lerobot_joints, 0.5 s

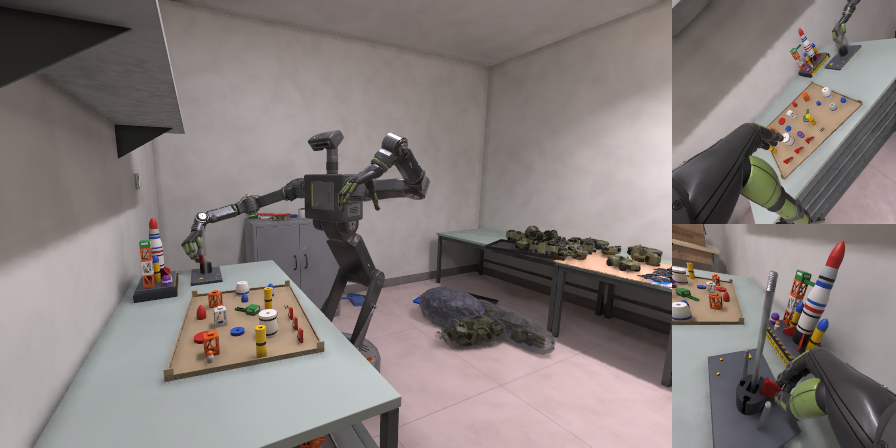R joints 59 52 -64 55 117 -50 -33, 602 -348 83, -3 39 -92, 93 34 11, 0, tips 14 41 123, 23 53 125, 6 53 125, -10 43 56, -22 42 51. L joints 104 80 -75 74 111 -90 -41, 442 500 365, 1 -1 -100, -76 65 -1, 96, tips 15 12 123, 21 -106 124, 4 -106 125, -13 -107 122, -28 -104 102. Torso joints 443. Base. Camera 1227 1095 459, -74 -66 -15, -66 75 0
{"right_j1.pos": 59.4, "right_j2.pos": 51.6, "right_j3.pos": -64.3, "right_j4.pos": 54.9, "right_j5.pos": 116.8, "right_j6.pos": -49.7, "right_j7.pos": -32.5, "right_grip.pos": 0, "right_thumb_x.pos": 14.4, "right_thumb_y.pos": 41.3, "right_thumb_z.pos": 123.1, "right_index_x.pos": 23.2, "right_index_y.pos": 53.4, "right_index_z.pos": 124.7, "right_middle_x.pos": 5.9, "right_middle_y.pos": 53.5, "right_middle_z.pos": 124.8, "right_ring_x.pos": -10.1, "right_ring_y.pos": 43.1, "right_ring_z.pos": 55.7, "right_little_x.pos": -22.0, "right_little_y.pos": 41.8, "right_little_z.pos": 50.6, "left_j1.pos": 103.9, "left_j2.pos": 79.7, "left_j3.pos": -75.3, "left_j4.pos": 73.6, "left_j5.pos": 110.9, "left_j6.pos": -90.4, "left_j7.pos": -40.7, "left_grip.pos": 100, "left_thumb_x.pos": 15.1, "left_thumb_y.pos": 12.0, "left_thumb_z.pos": 123.1, "left_index_x.pos": 21.1, "left_index_y.pos": -105.7, "left_index_z.pos": 124.2, "left_middle_x.pos": 4.0, "left_middle_y.pos": -106.2, "left_middle_z.pos": 125.3, "left_ring_x.pos": -12.5, "left_ring_y.pos": -106.9, "left_ring_z.pos": 121.5, "left_little_x.pos": -28.1, "left_little_y.pos": -104.4, "left_little_z.pos": 102.2, "t1.pos": 443.3, "forward.pos": 0.0, "left.pos": 0.0, "turn_left.pos": 0.0}

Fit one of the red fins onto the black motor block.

{"right_j1.pos": 59.0, "right_j2.pos": 51.3, "right_j3.pos": -64.1, "right_j4.pos": 54.4, "right_j5.pos": 116.9, "right_j6.pos": -49.5, "right_j7.pos": -33.0, "right_grip.pos": 0, "right_thumb_x.pos": 18.0, "right_thumb_y.pos": 82.5, "right_thumb_z.pos": 97.0, "right_index_x.pos": 17.2, "right_index_y.pos": 29.4, "right_index_z.pos": 110.7, "right_middle_x.pos": 4.2, "right_middle_y.pos": 30.4, "right_middle_z.pos": 109.7, "right_ring_x.pos": -10.4, "right_ring_y.pos": 42.5, "right_ring_z.pos": 55.9, "right_little_x.pos": -21.4, "right_little_y.pos": 41.4, "right_little_z.pos": 50.9, "left_j1.pos": 104.0, "left_j2.pos": 79.7, "left_j3.pos": -75.2, "left_j4.pos": 73.6, "left_j5.pos": 110.9, "left_j6.pos": -90.4, "left_j7.pos": -40.6, "left_grip.pos": 100, "left_thumb_x.pos": 15.1, "left_thumb_y.pos": 12.0, "left_thumb_z.pos": 123.1, "left_index_x.pos": 21.1, "left_index_y.pos": -105.6, "left_index_z.pos": 124.2, "left_middle_x.pos": 4.0, "left_middle_y.pos": -106.2, "left_middle_z.pos": 125.3, "left_ring_x.pos": -12.5, "left_ring_y.pos": -106.9, "left_ring_z.pos": 121.5, "left_little_x.pos": -28.1, "left_little_y.pos": -104.4, "left_little_z.pos": 102.2, "t1.pos": 443.3, "forward.pos": -0.1, "left.pos": -0.1, "turn_left.pos": 0.0}
